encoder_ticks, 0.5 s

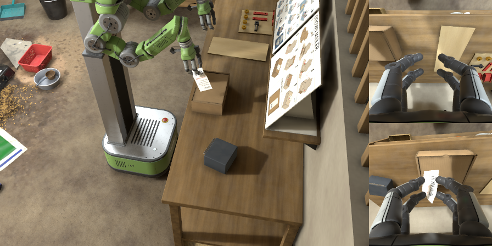R joints -3 -39 90 83 104 165 17, 441 -181 1038, 27 0 -96, 0 100 0, 21, tips 18 -18 147, 18 18 147, -18 18 146, -18 -18 147. L joints -4 -39 89 84 104 165 18, 441 179 1037, 28 0 -96, 0 100 0, 30, tips 19 23 147, 18 -23 147, -18 -23 146, -18 23 146. Torso joints 716. Base. Camera 757 -1546 2286, -18 63 -76, 97 23 -4
2011,1603,3071,2996,3227,3926,2246,21,18,-18,147,18,18,147,-18,18,146,-18,-18,147,2007,1605,3063,3004,3231,3921,2255,30,19,23,147,18,-23,147,-18,-23,146,-18,23,146,716,0,0,2048

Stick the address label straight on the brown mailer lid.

1932,1609,3020,3031,3199,3836,2219,20,18,-17,147,18,19,147,-18,18,146,-18,-18,147,1959,1670,3061,2909,3263,3902,2189,20,19,18,147,18,-18,147,-18,-18,146,-18,19,146,716,0,0,2048
